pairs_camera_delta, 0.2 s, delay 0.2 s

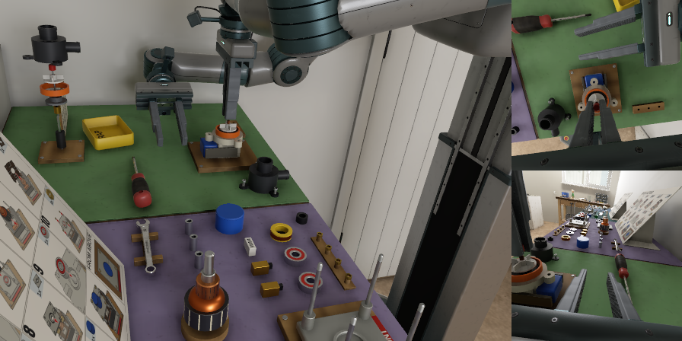R -181 -69 972, 25 75 -61, -95 6 -31, 40. L -59 -130 993, -10 87 48, -30 -49 82, 12. Base. Camera 484, 10 -87 -48

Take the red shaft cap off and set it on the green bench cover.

R: position x=-1 y=+1 z=+0 rotation rx=+0.0 ry=+0.1 rz=-0.1 | L: position x=-19 y=+15 z=-40 rotation rx=+0.0 ry=+0.0 rz=-0.1 grip=-12 | base forward=+0 left=+0 turn_left=+0.0
